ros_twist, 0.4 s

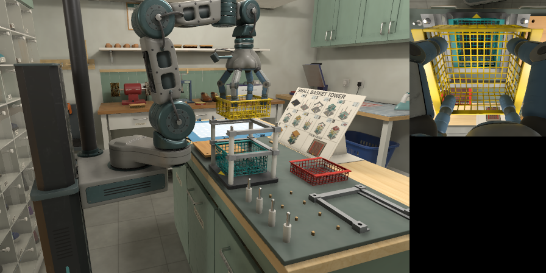R 408 -129 275, 1 0 -100, 80 60 1, 119, tips 0 -70 158, 68 0 158, 0 68 158, -69 0 158. Base. Camera -86 -868 391, 42 87 -26, 90 -43 -1

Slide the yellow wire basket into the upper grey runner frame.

twist: {linear: {x: -0.015, y: -0.006, z: -0.037}, angular: {x: 0.01, y: -0.01, z: 0.00}}
gripper: {position: 0.160}
thumb: {thumb_x: 0.000, thumb_y: -0.005, thumb_z: -0.004}
index: {index_x: 0.010, index_y: 0.000, index_z: -0.006}
middle: {middle_x: 0.000, middle_y: 0.010, middle_z: -0.006}
ring: {ring_x: -0.008, ring_y: 0.000, ring_z: -0.004}
cmd_vel: {linear: {x: 0.000, y: 0.000}, angular: {z: 0.000}}
